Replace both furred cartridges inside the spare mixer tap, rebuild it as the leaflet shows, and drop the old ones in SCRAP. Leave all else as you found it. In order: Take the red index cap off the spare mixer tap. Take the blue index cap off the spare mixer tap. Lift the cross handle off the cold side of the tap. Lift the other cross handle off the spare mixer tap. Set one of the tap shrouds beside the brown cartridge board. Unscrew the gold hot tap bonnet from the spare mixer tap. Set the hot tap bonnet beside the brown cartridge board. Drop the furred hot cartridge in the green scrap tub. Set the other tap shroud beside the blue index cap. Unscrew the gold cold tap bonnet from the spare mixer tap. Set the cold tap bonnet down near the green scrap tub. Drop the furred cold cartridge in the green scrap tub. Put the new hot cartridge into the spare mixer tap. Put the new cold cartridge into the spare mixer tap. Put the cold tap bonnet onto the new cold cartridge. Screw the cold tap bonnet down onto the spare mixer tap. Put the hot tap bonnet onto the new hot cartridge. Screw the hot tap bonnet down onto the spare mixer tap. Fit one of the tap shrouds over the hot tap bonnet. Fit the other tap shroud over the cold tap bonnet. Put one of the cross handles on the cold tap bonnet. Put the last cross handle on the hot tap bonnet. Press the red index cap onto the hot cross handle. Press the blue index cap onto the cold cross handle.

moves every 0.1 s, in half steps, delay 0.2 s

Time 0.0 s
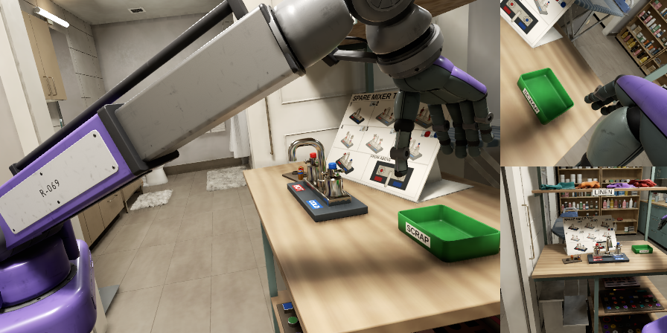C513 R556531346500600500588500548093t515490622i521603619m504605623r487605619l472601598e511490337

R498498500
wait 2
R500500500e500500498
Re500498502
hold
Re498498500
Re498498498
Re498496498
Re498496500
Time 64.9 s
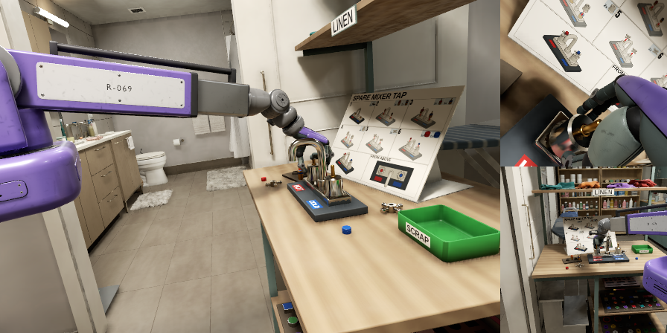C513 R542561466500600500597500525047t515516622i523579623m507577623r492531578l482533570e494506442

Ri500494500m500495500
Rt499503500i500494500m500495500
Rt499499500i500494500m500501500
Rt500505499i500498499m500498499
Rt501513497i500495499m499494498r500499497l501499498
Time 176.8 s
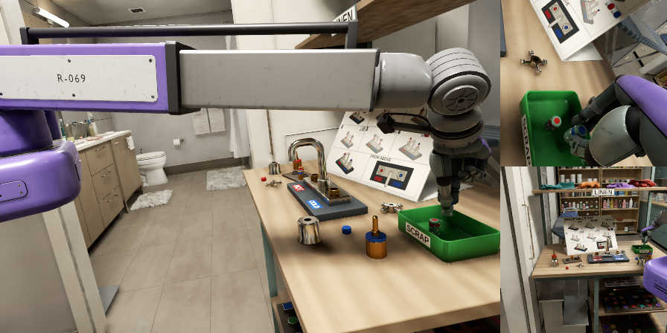C513 R579561372500600500563500578010t515536622i524560622m506561623r492528565l483531556e541508353

R498532500t500503499i500499500m500498499r500500499l500500501
R498514500t500499500i500501500m500501500r500500501l501500500
Rr499500500l501500500
Rt500499500i500501500m500501500r500500499l501500500
Ri500501500m500501500r500500499l499500500
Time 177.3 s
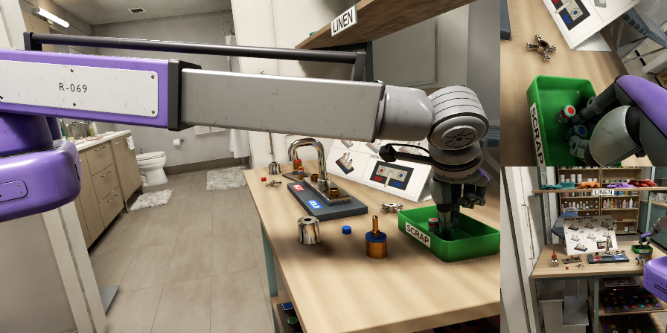C513 R580570373500600500563500578013t515534622i524561623m506562623r492528565l484531556e541515353

Rt500497500i500503501m500503500l500500501
Rt500494500i500507500m500506500r500500503l500500505
Rt500491500i500509500m500508500r500501506l500500505
Ri500506500m500505500l499501507
Rl500500507
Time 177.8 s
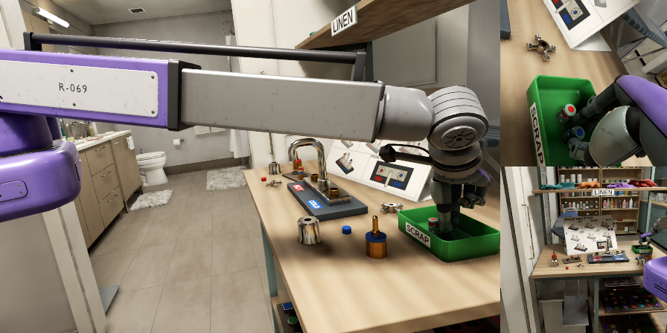C513 R580570373500600500563500578022t515530622i524566623m506567623r492528567l483531558e541515353

Rr500501503l500501508
Rr500501503l500501506
Rr499501503l500501505
Rr499501503
Rr499501503
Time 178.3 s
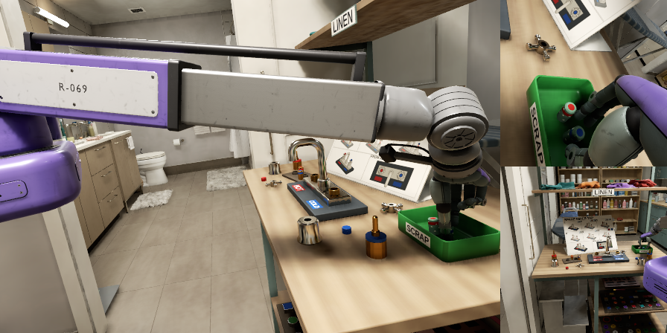C513 R580570373500600500563500578032t515524622i524571623m506571623r492530575l482532568e541515353

R498494500l500501502
R498490500
R497474505
R495450511
R488432532
R478426562
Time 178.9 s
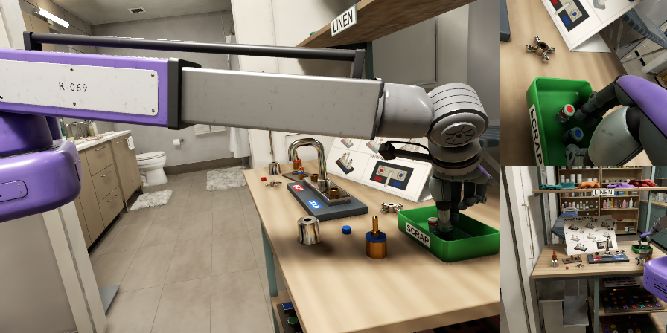C513 R580567373500600500563500578032t515524622i524571623m506571623r491532579l481532571e540511354

R472430589
R467438601
R466446606
R466450606
R464454608
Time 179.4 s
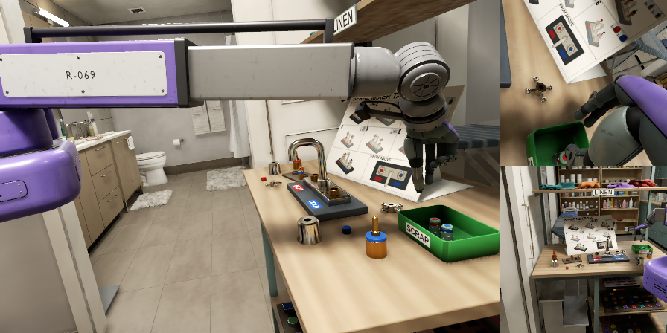C513 R574551391500600500563500578032t515524622i524571623m506571623r491532579l481532571e534497371

R464458610
R465460612
R464464610
R463466612
R463468612
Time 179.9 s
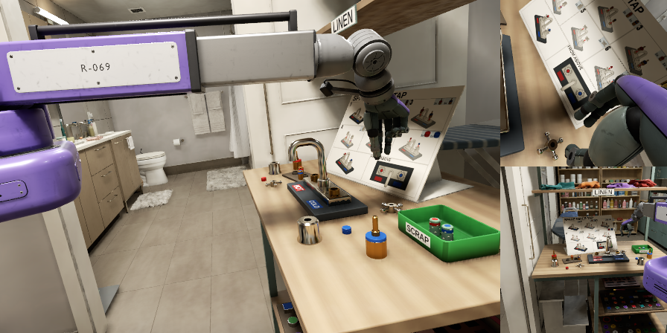C513 R566541418500600499563500578032t515524622i524571623m506571623r491532579l481532571e526488394

R463472612
R463476612
R463478614
R463480616
R463486614
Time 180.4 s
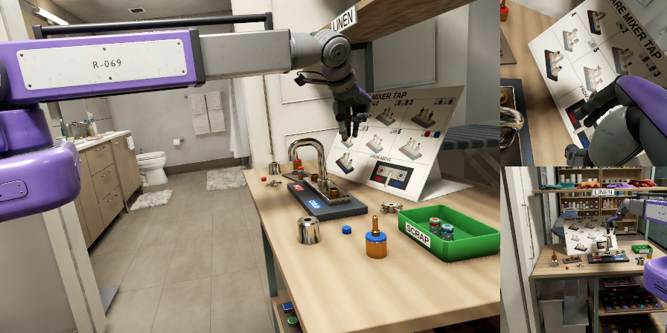C513 R558534446500600499563500578032t515524622i524571623m506571623r491532579l481532571e518483418

R463490612
R463496614
R463500614
R463510614
R463518612
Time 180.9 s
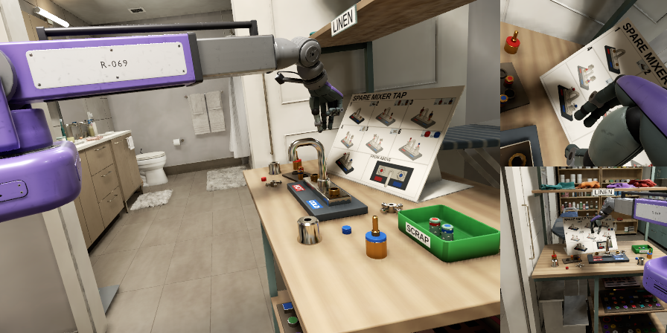C513 R549532474500600499563500578032t515524622i524571623m506571623r491532579l481532571e512482442

R464532610
R465546602
R472564589
R475584572
R482588549
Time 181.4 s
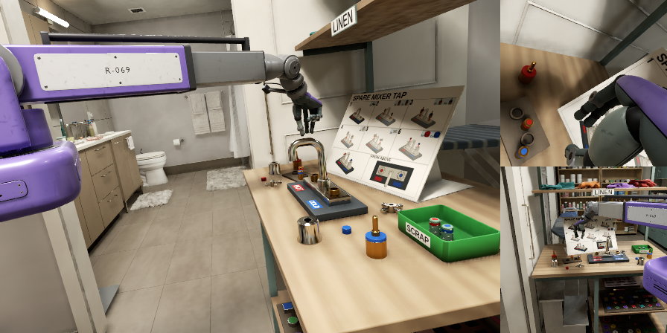C513 R541540501500600499563501578032t515524622i524571623m506571623r491532579l481532571e506490465

R490584528
R495560509
R498530500
hold
hold
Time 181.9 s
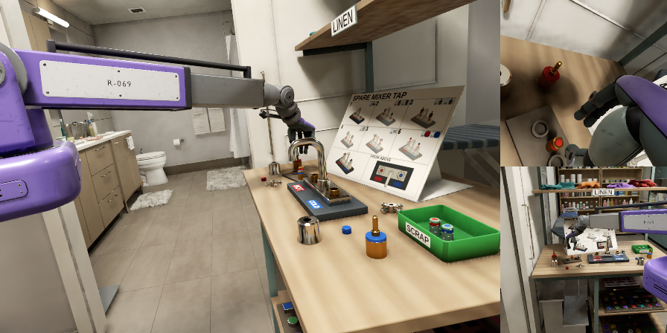C513 R538558511500600500563500578032t515524622i524571623m506571623r491532579l481532571e504504471

hold
R500496498
hold
R499496496
hold
R499496496
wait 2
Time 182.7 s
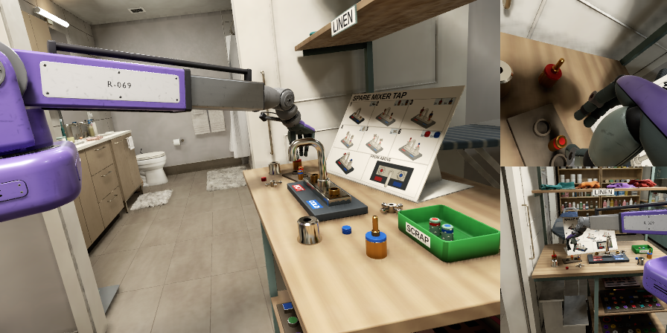C513 R538559511500600500563500578032t515524622i524571623m506571623r491532579l481532571e504505471

R497516496
R495534497
R495548497
R495546497t500502500i500496500m500497500
R497536496t500505500i500493500m500494500
R498526498i500493500
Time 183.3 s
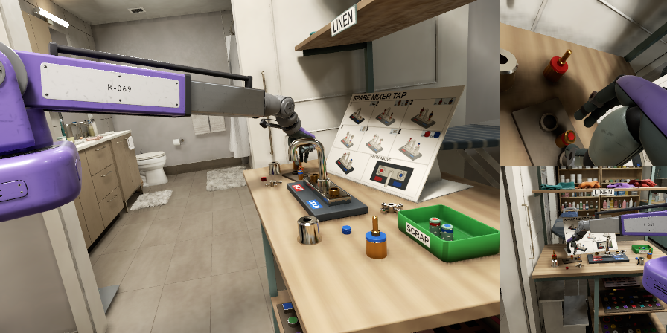C513 R538567510500600500563500578031t515524622i524570623m506570623r491532579l481532571e504512471

R500512498t500505500i500493499m500494500
R500504498t500504500i500494499m500494500
Rt500504500i500495499m500494500
Rt500504500m500494500
Rt500505500i500497500m500494500
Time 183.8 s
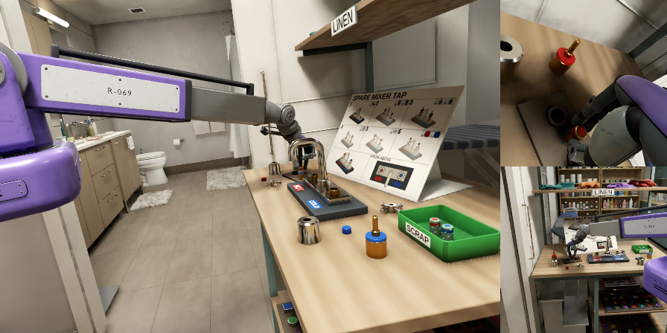C513 R538571510500600500563500578014t515531622i524560622m506561623r491532579l481532571e504515471

Rt500502499i500502500m500498499
Rt501506498i499500500m500497498r500499498l501500499
Rt501511496i499497499m499494496r501499496l502499496
Rt501512496i499495499m499492497
Rm499493497r500499496l502499496
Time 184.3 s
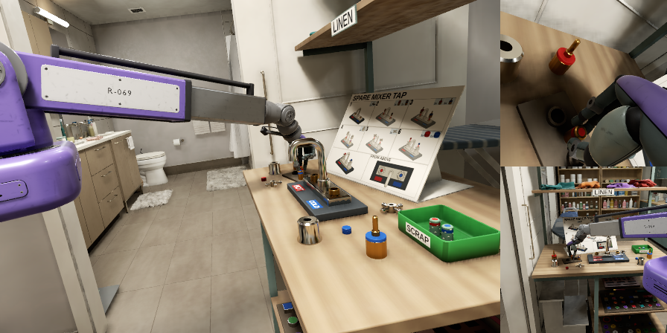C513 R538571510500600500563500578011t516533622i524559622m506559623r491531577l482532569e504515471

Rt500512496i499495499m500492497r500499496l502499496
Rr500499496l501499496
Rr500499496l501499496
Rr500499496l501499496
Ri499496499r500499496l501500497
